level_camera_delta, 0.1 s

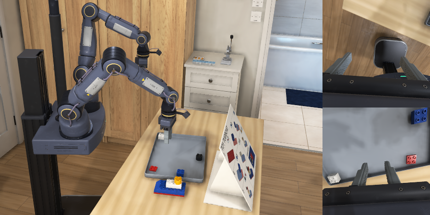R 53 873 1544, 1 100 0, -30 0 -96, 37. L -84 729 1985, 0 100 0, 2 0 -100, 110. Camera 1798, 1 42 91, 100 -2 0

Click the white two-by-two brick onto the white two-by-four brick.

R492500557500497501500 L500500500
